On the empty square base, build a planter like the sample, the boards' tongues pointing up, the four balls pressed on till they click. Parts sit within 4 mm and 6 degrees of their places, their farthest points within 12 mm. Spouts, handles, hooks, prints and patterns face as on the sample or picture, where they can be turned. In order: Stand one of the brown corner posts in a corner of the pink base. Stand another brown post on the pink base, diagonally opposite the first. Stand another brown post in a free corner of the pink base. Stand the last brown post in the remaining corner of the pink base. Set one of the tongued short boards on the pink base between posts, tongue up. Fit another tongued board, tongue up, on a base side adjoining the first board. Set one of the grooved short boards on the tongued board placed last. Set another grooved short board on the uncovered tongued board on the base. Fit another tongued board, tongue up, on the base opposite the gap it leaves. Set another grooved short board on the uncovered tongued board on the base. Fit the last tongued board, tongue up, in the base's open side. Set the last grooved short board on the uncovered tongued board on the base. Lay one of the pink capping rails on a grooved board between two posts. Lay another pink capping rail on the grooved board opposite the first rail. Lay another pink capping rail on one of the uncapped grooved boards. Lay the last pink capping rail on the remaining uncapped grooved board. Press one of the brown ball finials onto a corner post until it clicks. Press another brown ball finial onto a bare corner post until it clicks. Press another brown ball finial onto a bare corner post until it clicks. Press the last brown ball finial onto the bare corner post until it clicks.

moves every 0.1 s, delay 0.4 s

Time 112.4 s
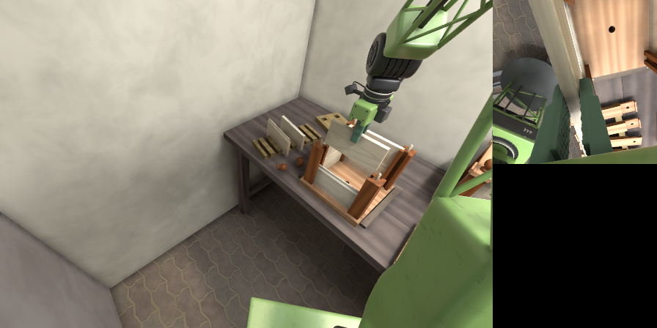C545 R581613379500600500577501564012e563470296

R500504500
R500509500
R500512500
R500513500
R500522500
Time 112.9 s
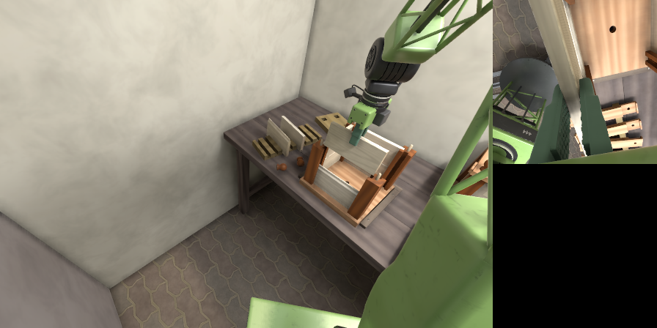C545 R581614379500600500577501564012e564471298

R500532500
R500537500
R500535499
R500527500
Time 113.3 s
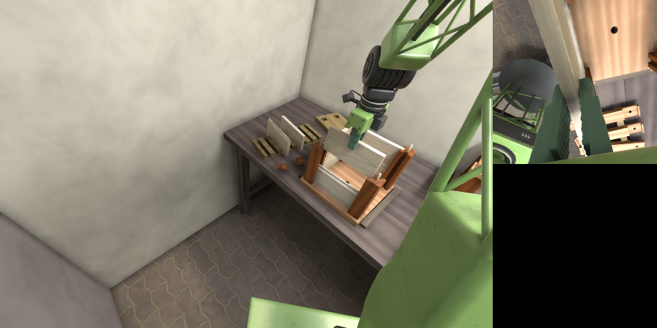C545 R581619379500600500577501564012e565472301

R500519500
R500512500
R500510500
R500505500
